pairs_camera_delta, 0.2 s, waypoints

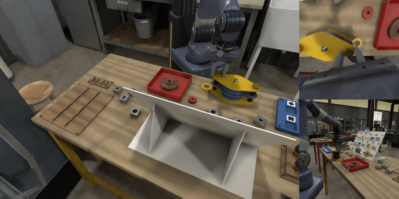R 298 -115 809, 5 71 70, -98 -11 19, 36. Camera 607, -6 -71 -70

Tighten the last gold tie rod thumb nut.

position x=+0 y=+0 z=+0 rotation rx=+1.1 ry=+13.2 rz=+13.2 grip=-36
